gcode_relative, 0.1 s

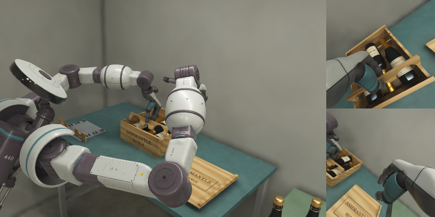R 676 -425 392, 17 4 -98, 97 17 18, 25, tips 21 35 153, 30 81 154, 5 81 154. L 798 -16 162, -39 0 -92, -92 -1 39, 7, tips 21 -44 153, 30 -71 154, 6 -72 154. Base. Camera -405 -1176 930, 69 61 -38, 67 -74 4

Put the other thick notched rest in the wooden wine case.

T1 G91 G1 X0.0 Y0.0 Z0.0 A0.0 B0.0 C0.0 S25.6
T2 G91 G1 X-0.1 Y0.5 Z-1.4 A0.0 B0.0 C0.0 S0.0
